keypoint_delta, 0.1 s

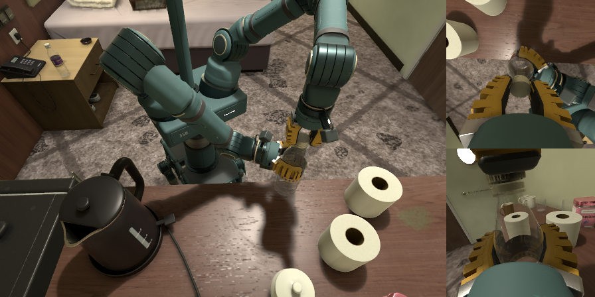R 197 535 375, 95 0 -32, -32 0 -95, 55. L 183 441 378, 0 100 0, -100 0 8, 29. Camera 1622, -2 78 62, 100 2 0

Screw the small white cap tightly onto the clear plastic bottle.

R500500500498500492503500508 L500501500510500499491500501
